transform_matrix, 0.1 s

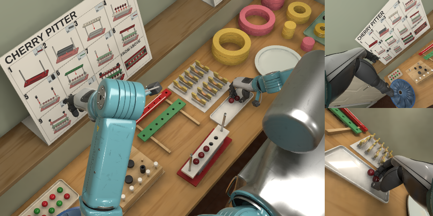R 393 -379 22, 7 0 -100, 99 -8 7, 18, tips 15 29 125, 24 61 125, 7 61 125. L 389 299 617, 0 0 -100, -100 0 0, 96, tips 15 12 123, 21 -106 124, 4 -106 125. Base. Camera -44 588 1383, 38 -44 -82, -76 -65 0
right matrix: 0.076 0.994 0.073 0.393 0.997 -0.076 -0.005 -0.379 0.001 0.073 -0.997 0.022; gripper: 0.018; thumb: 0.015 0.029 0.125; index: 0.024 0.061 0.125; middle: 0.007 0.061 0.125
left matrix: -0.001 -1.000 -0.001 0.389 -1.000 0.001 -0.001 0.299 0.001 0.001 -1.000 0.617; gripper: 0.096; thumb: 0.015 0.012 0.123; index: 0.021 -0.106 0.124; middle: 0.004 -0.106 0.125
base: 0.000 0.000 0.000

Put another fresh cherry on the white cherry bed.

right gripper: 0.002; thumb: 0.016 0.039 0.122; index: 0.023 0.058 0.124; middle: 0.007 0.060 0.124
